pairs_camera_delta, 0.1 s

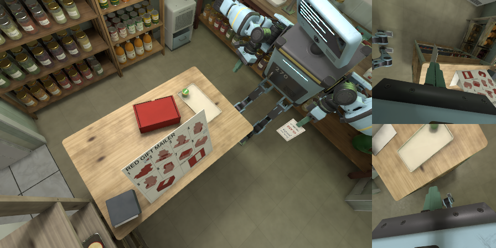R 277 -303 993, -36 55 75, -35 -83 44, 0. L 541 0 844, -35 56 75, -70 38 -61, 0. Base. Camera 950, 10 -40 -91

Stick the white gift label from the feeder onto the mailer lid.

R: position x=+0 y=+0 z=+0 rotation rx=-0.1 ry=+0.0 rz=+0.0 | L: position x=+0 y=-1 z=+0 | base forward=-3 left=-22 turn_left=+1.0
